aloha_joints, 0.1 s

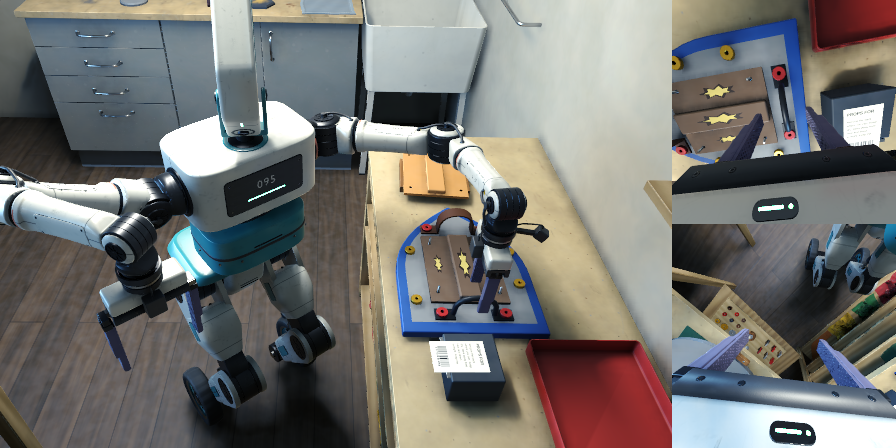R joints -9 123 27 109 -54 93 -149, 360 -359 1004, 0 0 -100, 0 100 0, 128. L joints 100 37 -89 65 -86 100 80, 574 285 901, 0 0 -100, 78 -63 0, 80. Torso joints 240. Base. Camera 1015 -493 1829, -58 47 -66, 61 79 2
[1.740, 0.645, -1.550, 1.143, -1.496, 1.738, 1.398, 0.62, -0.149, 2.141, 0.470, 1.906, -0.946, 1.626, -2.608, 1.00, 0.240, 0.000, 0.000, 0.000]

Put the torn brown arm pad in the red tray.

[1.791, 0.692, -1.566, 1.195, -1.463, 1.768, 1.231, 0.62, -0.148, 2.142, 0.470, 1.905, -0.945, 1.627, -2.608, 1.00, 0.239, 0.000, 0.000, 0.000]
